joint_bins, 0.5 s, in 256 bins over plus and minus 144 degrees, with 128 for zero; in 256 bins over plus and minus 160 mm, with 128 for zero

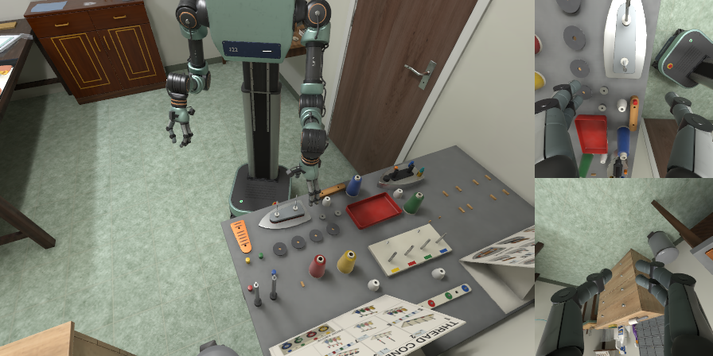R joints -15 8 138 0 -100 -64, 390 -278 188, 39 -11 -91, 36 93 5, 32, tips 0 -25 145, 12 24 147, -12 24 147. L joints 28 3 84 2 -112 28, 552 255 160, -1 0 -100, -88 -47 0, 118, tips 0 68 146, 12 -67 147, -12 -67 147. Torso joints 824. Base. Camera 1185 195 942, -64 -8 -76, -12 99 0

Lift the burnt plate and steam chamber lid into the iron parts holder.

128 128 128 128 128 128 65 128 128 128 128 128 128 128 128 128 132 122 120 123 131 130 239 128 128 128 128 128 128 128 128 128 128 128 128 128
